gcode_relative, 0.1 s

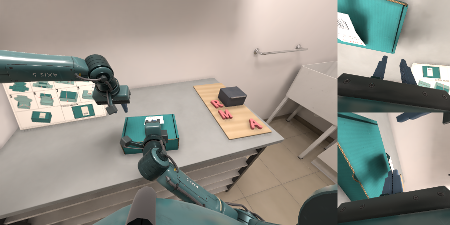R 477 -9 987, 95 -4 -30, 30 -1 95, 0. L 548 121 1017, 33 -1 -95, 6 100 1, 32. Base. Head -9 41. Camera 113 -13 1360, 74 -11 -66, -15 -99 0

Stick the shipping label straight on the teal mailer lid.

T1 G91 G1 X-1.0 Y-0.1 Z-7.8 A0.0 B0.0 C0.0 S0.0
T2 G91 G1 X3.5 Y-18.0 Z-4.1
